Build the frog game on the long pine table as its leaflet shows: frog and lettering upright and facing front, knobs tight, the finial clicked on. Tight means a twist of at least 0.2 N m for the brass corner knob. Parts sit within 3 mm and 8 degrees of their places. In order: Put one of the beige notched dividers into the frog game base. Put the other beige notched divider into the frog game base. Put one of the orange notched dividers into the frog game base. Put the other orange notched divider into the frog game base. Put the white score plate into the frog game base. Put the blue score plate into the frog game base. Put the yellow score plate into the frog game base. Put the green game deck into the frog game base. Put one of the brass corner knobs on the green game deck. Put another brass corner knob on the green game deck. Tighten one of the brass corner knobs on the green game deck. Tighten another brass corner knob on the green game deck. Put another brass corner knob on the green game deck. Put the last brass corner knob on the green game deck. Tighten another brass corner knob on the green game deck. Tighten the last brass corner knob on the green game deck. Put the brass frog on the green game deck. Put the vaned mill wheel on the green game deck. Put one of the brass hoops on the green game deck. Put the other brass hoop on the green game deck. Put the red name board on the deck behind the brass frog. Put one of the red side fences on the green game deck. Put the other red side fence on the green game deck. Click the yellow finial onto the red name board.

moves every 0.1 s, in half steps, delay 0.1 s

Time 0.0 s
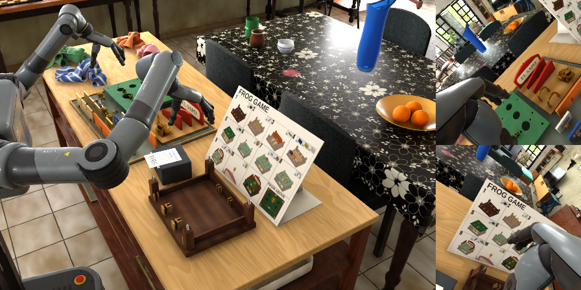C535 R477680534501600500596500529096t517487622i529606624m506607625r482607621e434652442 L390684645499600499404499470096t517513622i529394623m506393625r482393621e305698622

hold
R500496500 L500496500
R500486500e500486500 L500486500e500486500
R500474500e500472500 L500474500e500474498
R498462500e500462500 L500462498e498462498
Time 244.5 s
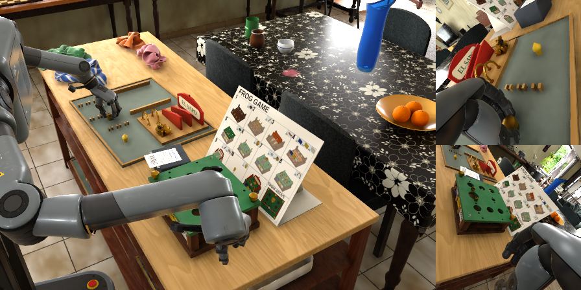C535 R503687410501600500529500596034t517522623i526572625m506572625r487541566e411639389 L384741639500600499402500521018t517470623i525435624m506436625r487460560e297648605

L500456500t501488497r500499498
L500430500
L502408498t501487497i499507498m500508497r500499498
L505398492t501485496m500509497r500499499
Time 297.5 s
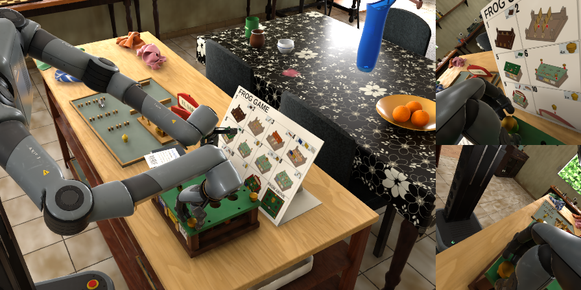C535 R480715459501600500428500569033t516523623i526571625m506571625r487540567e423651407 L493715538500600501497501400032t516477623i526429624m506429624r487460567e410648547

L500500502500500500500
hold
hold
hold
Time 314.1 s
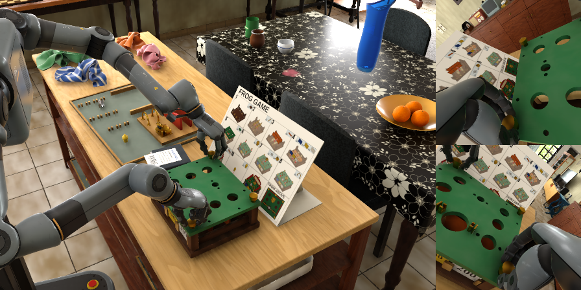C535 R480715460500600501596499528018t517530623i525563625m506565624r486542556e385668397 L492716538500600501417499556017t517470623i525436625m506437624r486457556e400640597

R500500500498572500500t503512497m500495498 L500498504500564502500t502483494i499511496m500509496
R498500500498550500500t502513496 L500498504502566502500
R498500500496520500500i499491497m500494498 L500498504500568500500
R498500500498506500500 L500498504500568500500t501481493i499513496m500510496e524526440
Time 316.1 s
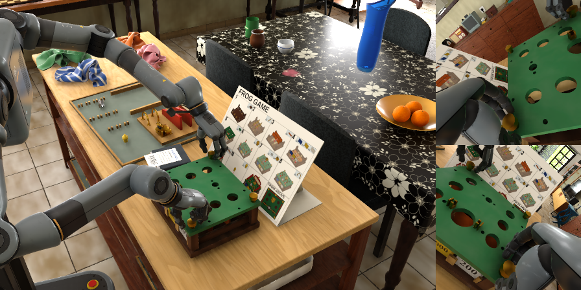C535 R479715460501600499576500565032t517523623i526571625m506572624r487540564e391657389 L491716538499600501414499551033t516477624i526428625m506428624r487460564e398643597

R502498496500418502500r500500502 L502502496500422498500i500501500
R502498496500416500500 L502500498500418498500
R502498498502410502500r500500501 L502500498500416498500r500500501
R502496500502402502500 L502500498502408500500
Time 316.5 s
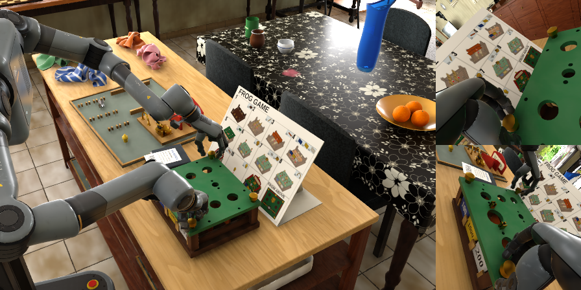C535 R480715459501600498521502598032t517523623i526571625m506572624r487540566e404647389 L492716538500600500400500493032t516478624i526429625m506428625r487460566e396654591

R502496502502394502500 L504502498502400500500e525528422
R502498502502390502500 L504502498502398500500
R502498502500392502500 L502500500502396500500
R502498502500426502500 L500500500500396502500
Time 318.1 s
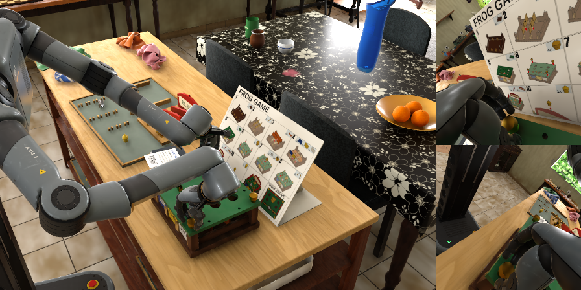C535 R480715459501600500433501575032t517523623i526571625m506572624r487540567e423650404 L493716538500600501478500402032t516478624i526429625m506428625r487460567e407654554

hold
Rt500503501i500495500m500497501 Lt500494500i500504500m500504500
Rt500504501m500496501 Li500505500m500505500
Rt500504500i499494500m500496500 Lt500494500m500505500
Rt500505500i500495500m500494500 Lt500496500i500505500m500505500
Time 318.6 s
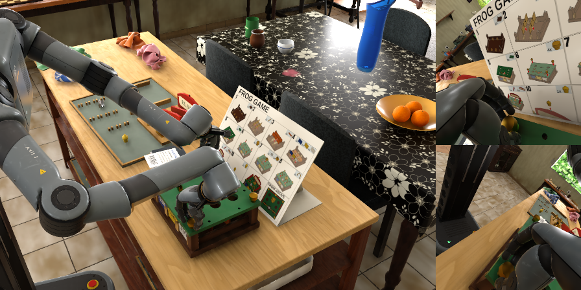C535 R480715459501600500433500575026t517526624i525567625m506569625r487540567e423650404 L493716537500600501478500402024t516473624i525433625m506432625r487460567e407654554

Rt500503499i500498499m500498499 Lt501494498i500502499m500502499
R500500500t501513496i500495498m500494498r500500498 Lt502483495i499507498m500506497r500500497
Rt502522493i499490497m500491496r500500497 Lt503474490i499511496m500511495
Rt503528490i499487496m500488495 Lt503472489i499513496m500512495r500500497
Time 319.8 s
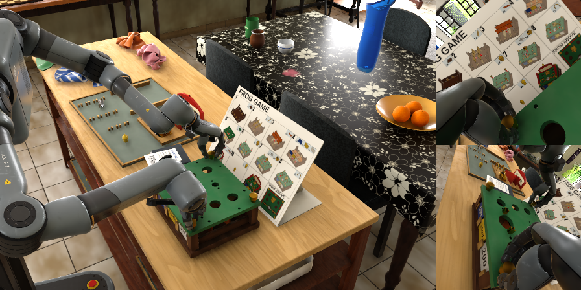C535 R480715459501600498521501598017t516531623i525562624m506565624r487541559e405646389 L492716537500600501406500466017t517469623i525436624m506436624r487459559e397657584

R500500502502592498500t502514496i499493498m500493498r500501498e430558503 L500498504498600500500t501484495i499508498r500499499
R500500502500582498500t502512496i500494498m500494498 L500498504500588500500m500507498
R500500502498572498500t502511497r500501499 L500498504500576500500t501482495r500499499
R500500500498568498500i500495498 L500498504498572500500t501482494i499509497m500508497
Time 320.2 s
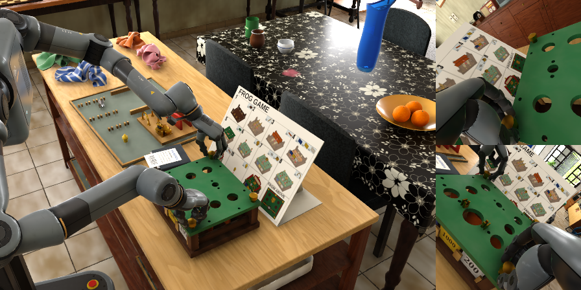C535 R480715460500600500582500558018t516530623i525563624m506565624r487542556e389661391 L492716538500600501410499544017t517469623i525436624m506435624r487458557e398644596

R500500500498566500500t502514496i499493498m500492497 L500498506498570500500
R500500500498564500500t502516495i499492498m500491497 L502498506500568500500t501484495i499508498m500507497
R500500500498562500500t502517494i499491497m500490496 L502498504500566500500
R500500500498546500500 L502498502500550500500t500483494i499509497m500508497
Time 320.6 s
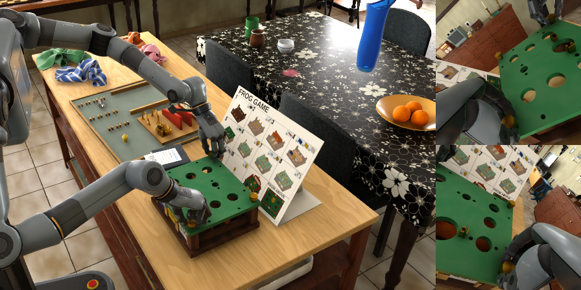C535 R480715460501600501599499512018t517531623i525563624m506565625r486543556e384673402 L492716538500600501444499583017t518469623i525435624m506435624r486457556e403640591

R500500500498522500500t502516495 L502498502500524500500
hold
Rt503519494i499490497m500490496 L502496500500500500500
Lt501481493i499510497m500509496
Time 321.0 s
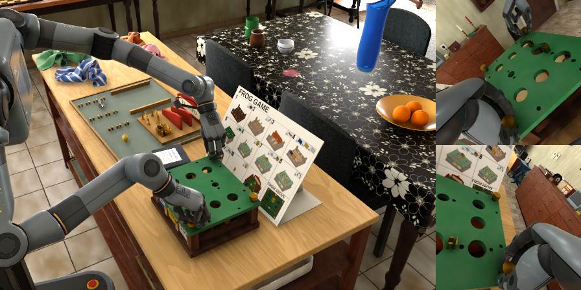C535 R480715460501600500600499496017t517531623i525563624m506565624r486543556e384676405 L492716538500600501459499591017t517469623i525436624m506435624r486457556e405641589

R498500498498498500500t501509498i500495499m500495499 L502496500500498500500t500491498i500505499m500504499
R498500498498496500500t500499500i500501500m500500501 L500496500500496500500t501500500i500499500m500500501
R498500498500492500500m500501500 L500496500500492500500t500501500m500499500
R498500498500488500500t500498500i500502500m500502500 L502498500500488500500t500501500i500498500m500498500
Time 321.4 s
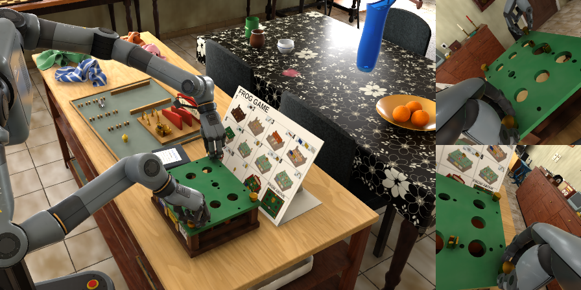C535 R480715460501600500600499498019t517530623i525564624m506566625r486543556e384675404 L492716538500600501458499591019t517470623i525435624m506435625r486457556e405640589

R498500498500476502500t500498500i500502500m500502499 L500500502500474500500t500502500i500498500m500498499
R498500498500458502500t500497500i500503500m500503500 L500500502500458500500t500503500i500497500m500497500
R498500498500442500500t500495500i500505500m500504500r500499504 L498500500500446500500t500506500i500495500m500496500r500501504
R500500498500430500500r500498506 L498500498500438500500i500495500r500501505e478506526
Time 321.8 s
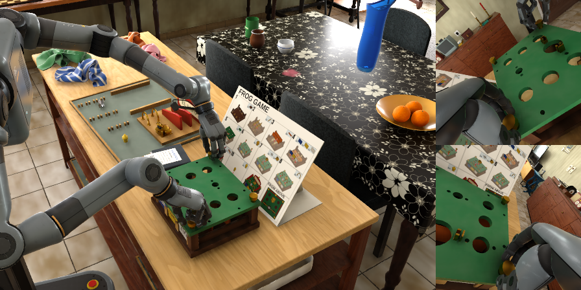C535 R480715460500600499597500523025t517527623i525567625m506569625r486543556e385668397 L492716539499600501436499577025t517473624i526431624m506432624r486458556e402638595

R500498498502426500500t500497500m500501500r500497507 L498500496500434500500i500497500r500501505
R500498498502420500500t500498500r500499506 L500502496500430498500i500501500r500501506
R500500500500412500500r500500504 L500502496500424498500r500501505
R502500498500410502500r500501503e568436491 L502502498500420498500i500501500r500501504
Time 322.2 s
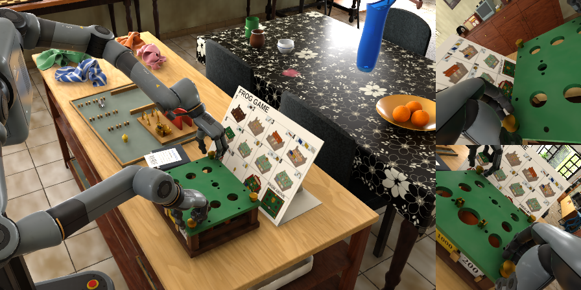C535 R479715460501600499567500574032t517523623i526571625m506571625r487540564e396651387 L492716538499600501407499536032t517477624i526428624m506429624r487459563e397646596

R504498496502408502500r500500502 L502502500500418498500
R502496500502406502500 L502502500500418500500r500500501
R502496502502400502500 L502502498500412500500e520528438
R502498502502398502500 L502502498500406500500
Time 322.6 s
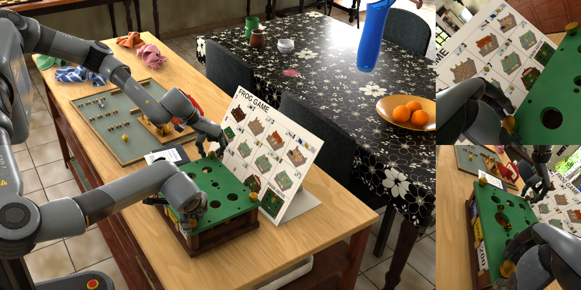C535 R480715459502600498503501600032t517523623i526571625m506571625r487540567e410648392 L492716538500600500403500474032t517478624i526429624m506429624r487460566e398655586

R500498502502432502500 L502500500502404502500
R500498502500474502500 L500502500502408502500
L496500498502440502500
L494500498502478502500
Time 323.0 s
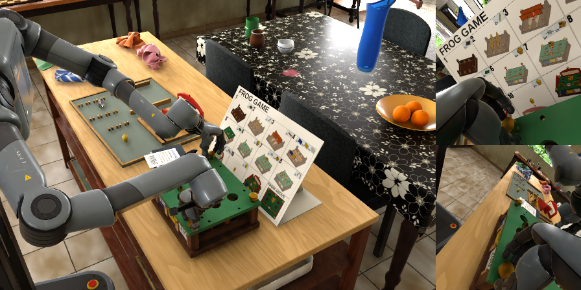C535 R480715459501600500463501593032t517523623i526571625m506571625r487540567e416649398 L493716537500600500441500419032t517478624i526429624m506429624r487460566e403658568

L496500502
hold
hold
hold
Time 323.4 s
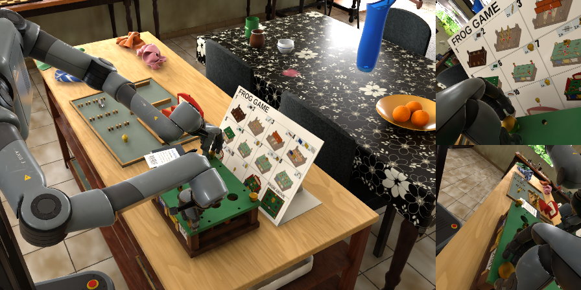C535 R480715460501600500464501593032t517523623i526571625m506571625r487540567e416649398 L493716538500600501445500417032t517478624i526429624m506429624r487460566e403658568

Rt500504500i500495500m500495500 Lt500495500i500504500m500505500
hold
Rt500504500i500495500m500495500 Li500504500m500505500
Rt500503500i500495500m500496500 Lt500496500i500504500m500504500
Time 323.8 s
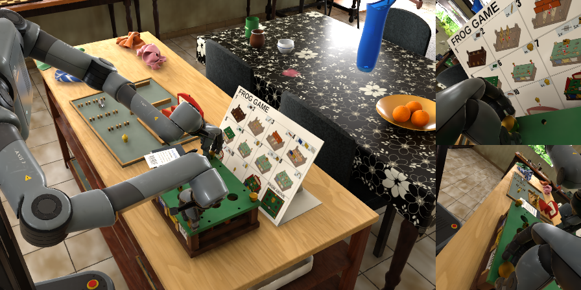C535 R480715459501600500464501593026t517525623i525568625m506567625r487540567e416649398 L493716537500600501445500417026t517474624i525432624m506433624r487460566e404657567

Rt500503500 Lt500496500i500504500
Rt500499500i500499500m500499500 Lt500493498i500503499m500503499
Rt501510497i500495498m500494497r500500499 Lt502480493i499508497m500509496r500500497
Rt502523492i499489496m500488495r500500497 Lt503469487i499514495m500515493
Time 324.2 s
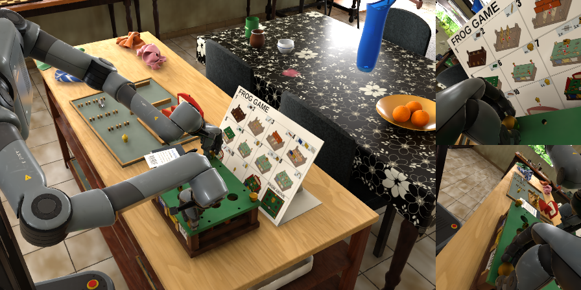C535 R480715459501600500464501593022t517527623i525564625m506565625r487540567e416649398 L493716537500600501444500417020t517471623i525435624m506436624r487460566e404657567

Rt503532487i499485494m500484492 Li499514495r500500497
Rt503531487i499485494r500500497 Lt503470487i499514495m500515493r500500497
R498498500500522500500t504531487i499484494m500483492r500500497 L500498502500518500500r500500497
R498500500498566500500r500500497 L500498502500556500500t503472489i499513496m500514494r500500497e484496563
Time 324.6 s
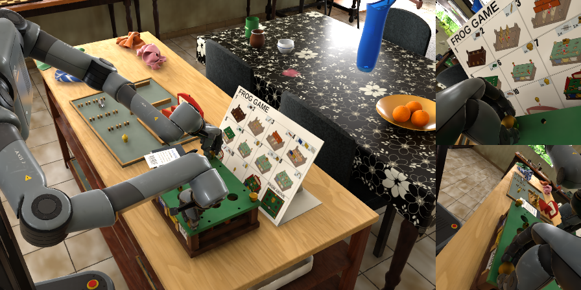C535 R480715459501600500470500595017t517530622i525562624m506563624r487540563e414649396 L493716537499600501440500420016t517469623i525436624m506436624r487460562e403658569

R498500500498596500500t504528489i499486495m500484493r500500497 L500498502500582500500t504474490i499512496m500513494r500500497
R496500502500602500500t503526490i499487496m500486494r500500497e423506457 L498498502500590500500t503477491i499510497m500512495
R498500502500600498500t503522492i499489496m500488495e413548482 L498498502498588500500t503480493i499508498m500510496r500499497e475476580
R498500502500600498500t503520494i499490497m500489496r500501497e414566500 L500498502498588500500t502482494m500509496
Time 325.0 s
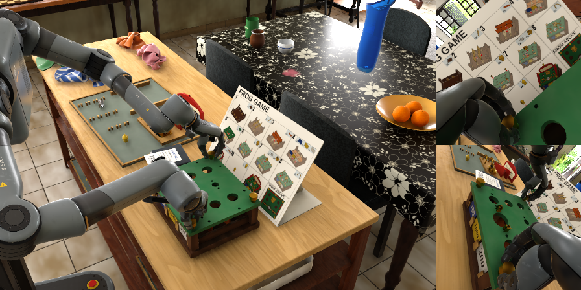C535 R480715460500600499533501594017t516530622i525562624m506564624r487540560e404648389 L492716537499600501407500464017t517469623i525436624m506436624r487460559e399656583

R498500502500602498500t503517495i499491498m500490497 L500498502498588500500t502483494i499507497m500508496
R498500502500606498500t503516495i499492497m500490496e431588545 L498498502498592500500i499507498m500508497r500499499
R498500502500602498500t503514496i499492498m500491497r500501499 L498498502500592500500t501483495r500498499
R498500502500566498500t502512497i499493498m500492497r500502499 L500498502500582500500t501477491i499511496m500511495
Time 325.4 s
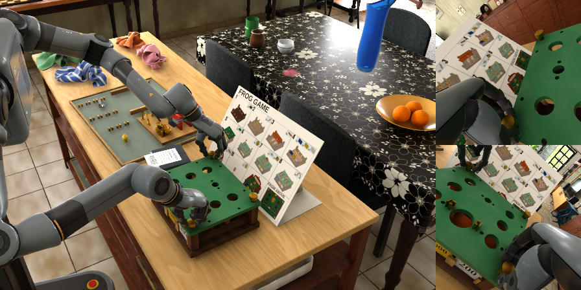C535 R480715460500600500590500544018t517530623i525563624m506564625r487541557e387665394 L492717538499600501405499531017t518469623i525435624m506436624r487458557e397648595

R498500500500524500500t502514496m500490496 L500498504498572500500t502473489i499514495m500513494
Ri499492498 L500496502498560500500t502471489i499515496m500515494
Rt503514496 L500496500498534500500t502470488i499516495m500516494
L500496500500512500500t502469487m500516493
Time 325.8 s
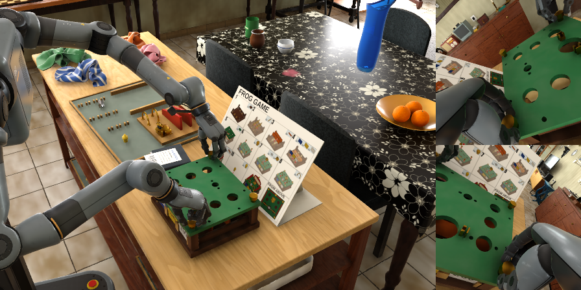C535 R480715460501600500597499526018t517530623i525563625m506564625r486543556e383672400 L492717538499600500432499573016t518469623i525436624m506437624r486457556e402638595

Lt502472489i499515495m500514494
Lt501477492i499512497m500512495
Rt502509498i500495499m500493498 Lt500485495i499507498m500508497
R498502498500496500500t500503499i500498499m500498499 L500498500500496500500t500495499i500502499m500502499
R498504498500494500500t500499500i500501500m500501500 L500498500500494500500t500500499i500499500m500499500
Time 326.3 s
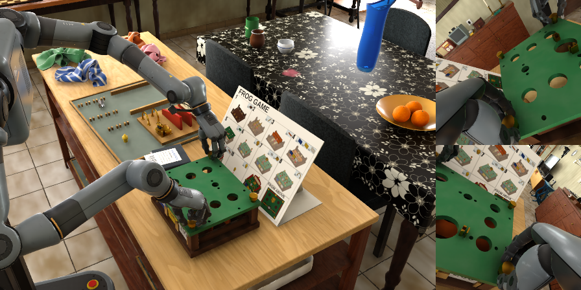C535 R480715460501600500597499526018t517529623i525563625m506564625r486543556e383672400 L492716538499600501432499574017t518470623i525436624m506437624r486457556e402638595

R496504498498490500500t500499500 L500498500500490500500t500501500i500499500m500499500
R498504498498484502500t500498500i500502500m500502500 L500500500500484500500t500501500i500498500m500498500
R498502498500468502500t500497500i500502500m500502500 L498500498500468500500t500501500i500498500m500498500
R498500498500452500500t500495500i501506500m500505500r500499502 L498502498500450500500t500505500i501494500m500494500r500501502
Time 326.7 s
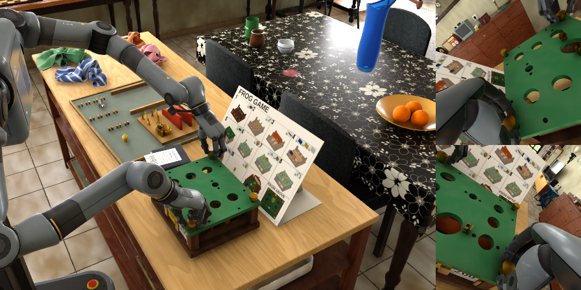C535 R480715460500600499593500537023t517528623i525566625m506567625r486543556e385668396 L492716538499600501425499566022t518472623i525433624m506435625r486457556e401638596

R500500498500448500500i501506499m500505499r500498506 L498502496500436500500r500501505
R500498500502450500500r500497506 L500500496500424498500t499504500i500497500r500501505
R500498500502448500500i500501500m500501500r500498506 L502500498500412498500r500501505e490550475
R502498500500444500500t500499500r500499505 L502500498500404498500i500501500r500501505
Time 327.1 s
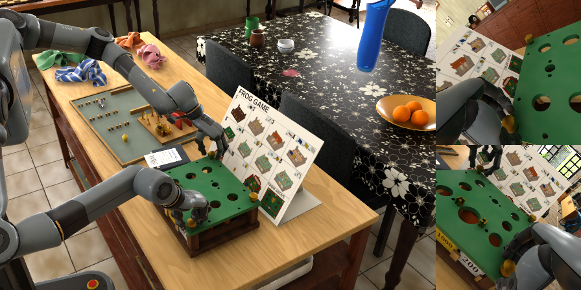C535 R479715460501600499576500565032t517524623i526572624m506572624r487541561e389660391 L492716538499600501404499528031t518477623i526428624m506429625r487458560e398645596

R502498498500458500500m500499500r500500504 L502500498500400500500r500501504
R502498498502480500500m500499500 L502502498500398500500r500501504e527534422
L502502498502398500500
L502500498502398500500
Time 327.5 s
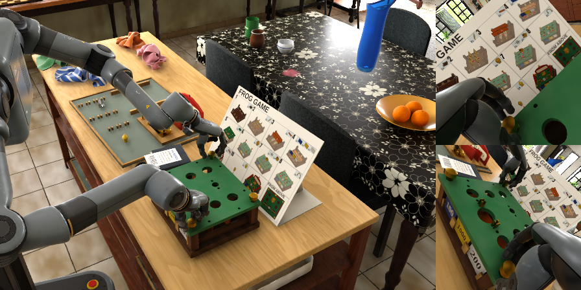C535 R480715459501600500553500585032t517523623i526571625m506571625r487540566e396653388 L493716537500600499415500447032t517477623i526429624m506429625r487459566e401655579

L498500498502424502500
L496500498502466502500
hold
hold
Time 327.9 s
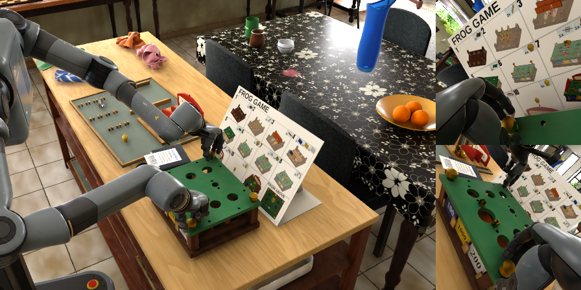C535 R480715459501600500553500585032t517523623i526571625m506571625r487540566e396653388 L493716537500600500446500416032t517477623i526429624m506429625r487460567e404656568

hold
hold
R500500502t500502501i500496500m500497500 L500502500t500498500i500503500m500503500e504494504
Rt500503501i500495500m500495500 Lt500496500i500504500m500505500
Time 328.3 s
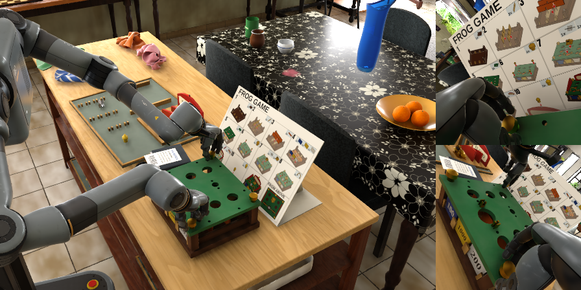C535 R480715460501600500553500585032t517523623i526571625m506571625r487540566e396653388 L493716537500600500447500415032t517477623i526429624m506429625r487460567e405656568

Rt500504500i500495500m500495500 Li500504500m500505500
Rt500505500i500495500m500495500 L500500502500502500500t500497500i500504500m500505500
R498500502500508500500t500505500i500495500m500495500 L498500502500508500500t500497500i500504500m500505500
R498500500500520502500i499495500m500499500 L498500500500516500500t500497500i500504500m500505500
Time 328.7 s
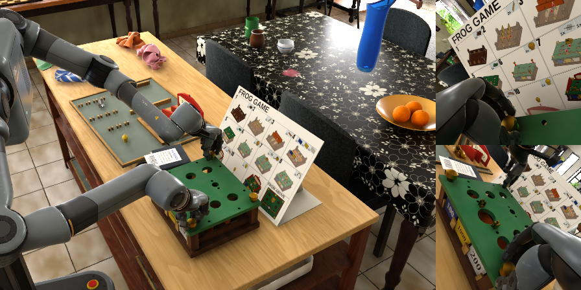C535 R480715460501600500554500584022t517527624i525565625m506566625r487540566e395653388 L493716538500600501445500416022t517473623i525434624m506435625r487460567e405656569

R498500500500540502500t500499500i499494500 L498498500500526500500t500502500i500504500m500505500
R498502502498562500500t501507498i500496499m500495498 L498500500500532500500t500494499i500503499m500504498r500500499
R500500502498580498500t502522493i499490496m500487495r500500498e449576540 L498500498500532500500t501479494i499509497m500509495r500500497
R500500498500586498500t504534486i499485494m500481492r500500497 L498500498500528500500t503465486i499515494m500514492
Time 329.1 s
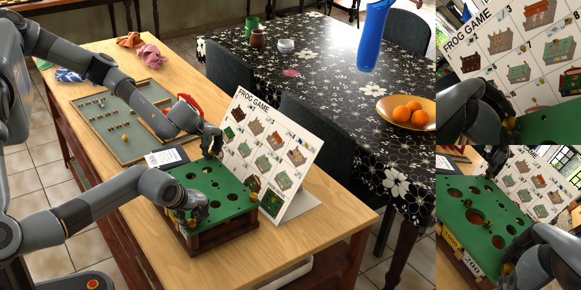C535 R480715461500600500576500566020t517528624i525561625m506566625r487540566e391659390 L492716538500600501432501427020t517474623i525436625m506438625r487460567e403656574

R502500496500580498500t505536483i499484493m500479490 L500498498500516500500t504464484i499518493m500516492r500500497
R502498496498570500500i499484493m500478489r500500497 Lt504464484i498520493m500517492r500500497
R502498496498558500500t505534484m500477489r500500497 Lt504465484r500500497
R500498496498546500500 Lr500500497
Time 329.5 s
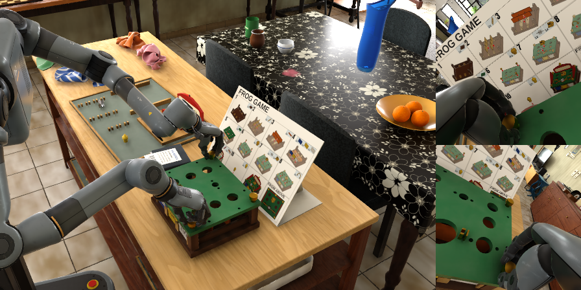C535 R480715461500600500600500507014t516532623i525559624m506566625r487540563e383677406 L492717538500600501423500436016t517470623i525437624m506439624r487460562e402656578

R499498492498528500500r500500497 Lr500500497
L500498498
Lr500499497
Rt508534484i499485494r500501498 L500498498500500500500
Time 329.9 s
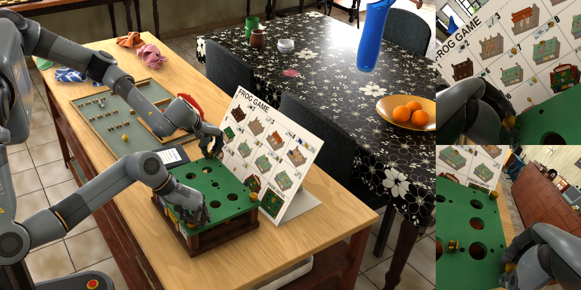C535 R480715461501600500600499490014t514532623i525559624m506566625r487540560e383679409 L492717538500600501423500436016t517470623i525437625m506440624r487460559e402656578

Rt506526489i499489496m500481492
R497498490498500500500t502509498i500496499m500493498r500500499 Lr500499499
R497498490498498500500t500499500i500501500m500501500r500499501
R499500490498494502500t500499500i500501500m500501500
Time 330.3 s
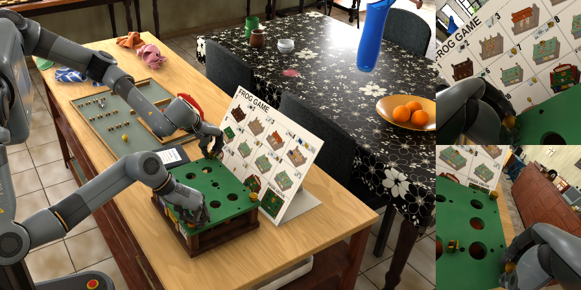C535 R480715461501600500600499491016t515532623i525560624m506567626r487541558e383679409 L492717538500600501423500436016t517470623i525437625m506439624r487458557e402656578

R499500492498490502500t500498500i500501500m500501500
R500500494500482500500t499498499i500501499m500501499
R500500494500468500500t500494499i500504499m500505499r500500502
R498500496500442500500t501492500i501507499r500500504
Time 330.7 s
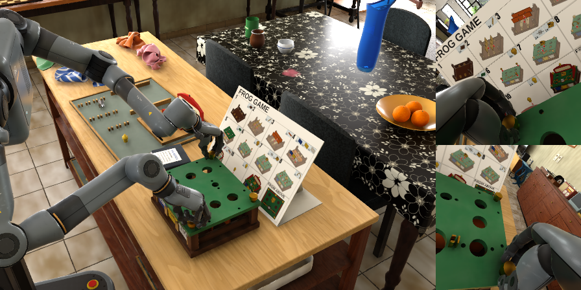C535 R480715460501600499600499506024t515528623i525565624m506570625r487540559e383676405 L492717538500600501423500436016t517470623i525437625m506439624r487458557e402656578

R498500498500426500500t502494501i501507500m500502500r500500505
R500500498500448500500t502498501m500498500r500500505
R502498500502480500500i500501501 L502498498
Rr500500502
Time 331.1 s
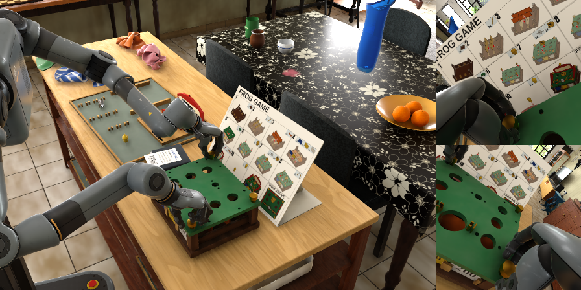C535 R480715460501600499592499540033t517523623i526572624m506571625r487540565e385668396 L492717538500600501423500436016t517470623i525437625m506439624r487458557e402656578

Rr500500501
Rt500503500i500498500m500497500r500500501
R500502498t500505500i500495500m500495500 Lt505466485i498519493m500515493r500499500
R502504496502498500500m500495500 Lt505467486
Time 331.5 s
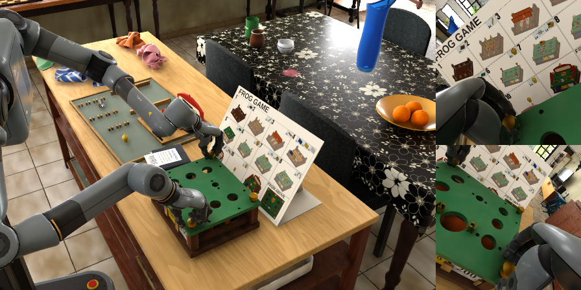C535 R480715460501600500591499541029t517524623i526570625m506569625r487540566e385668396 L492717538500600501423500436016t517470623i525437625m506439624r487458557e402656578

Rt500504500i500495500m500494500
Rt500504500i499495500m500494500 Lt504468486i499518493m500514493
Ri500495500m500500499
R500500500500502502500t500501500i500499500m500498499 L502498498500502500500
